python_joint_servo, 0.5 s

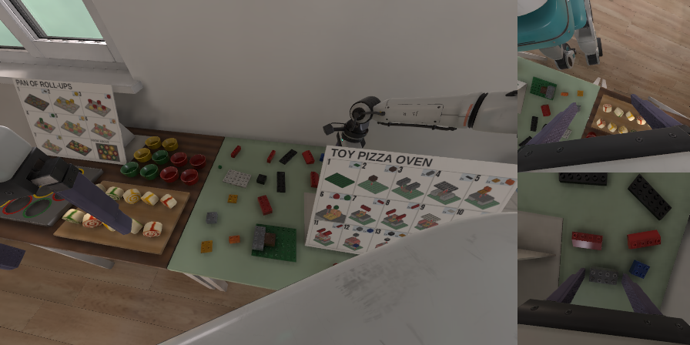R joints 97 67 -121 86 -85 66 -44, 456 -455 21, 0 0 -100, 88 -48 0, 87. L joints 120 54 -90 127 -62 98 -105, 315 200 284, 0 0 -100, 0 100 0, 128. Torso joints 310. Base. Head -20 50. Camera 142 -26 535, 61 -22 -77, -34 -94 0
right.servo_j([1.691, 1.162, -2.110, 1.496, -1.482, 1.149, -0.774])
right.gripper.move(0.087)
left.servo_j([2.086, 0.947, -1.578, 2.225, -1.079, 1.708, -1.829])
left.gripper.move(0.128)
torso.move(0.310)
base.move(0.000, 0.000, 0.000)
head.move(-0.348, 0.872)

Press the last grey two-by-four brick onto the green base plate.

right.gripper.move(0.050)
head.move(-0.347, 0.871)
